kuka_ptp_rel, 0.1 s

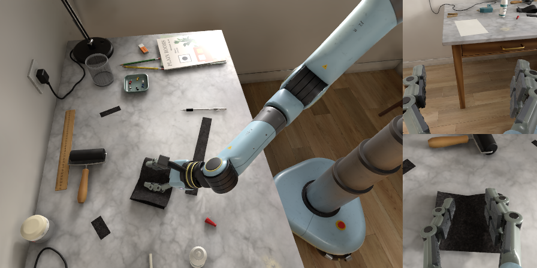R joints 26 16 59 -40 -64 -113, 560 -562 80, 27 -77 -57, -89 -43 16, 42. L joints -11 43 84 -49 57 -105, 430 338 147, 58 -79 -20, -81 -58 -4, 104. Torso joints 507. Camera 721 -303 735, -46 -29 -84, -58 81 4

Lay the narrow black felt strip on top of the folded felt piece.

R: PTP_REL {A1 1.82, A2 -1.11, A3 -0.66, A4 -0.64, A5 -0.85, A6 2.52}
L: PTP_REL {A1 -0.04, A2 0.02, A3 0.08, A4 0.00, A5 -0.05, A6 0.01}
